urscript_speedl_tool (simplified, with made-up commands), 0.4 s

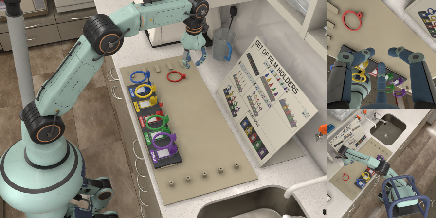R 102 899 1078, -1 100 0, 39 0 -92, 31, tips 0 -24 147, 21 12 146, -20 12 147. Base. Camera 1086, -1 74 68, 100 1 0

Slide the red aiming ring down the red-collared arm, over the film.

speedl(in_tool([-0.001, 0.001, 0.070, 0.00, 0.00, 0.00]), a=5)
rq_move(199)
set_thumb([0.000, 0.000, 0.000])
set_index([0.000, 0.000, 0.000])
set_middle([0.000, 0.000, 0.000])
set_base([0.000, 0.000, 0.000])
